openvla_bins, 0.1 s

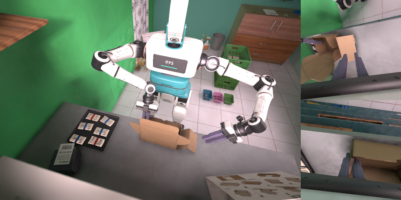R -36 164 974, -13 91 38, 96 22 -19, 9. L 316 225 861, -70 42 58, 68 65 35, 24. Base. Camera 878, 2 -66 -75

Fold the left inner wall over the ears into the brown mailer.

128 127 128 127 131 125 12 129 133 134 129 128 130 0 128 128 128
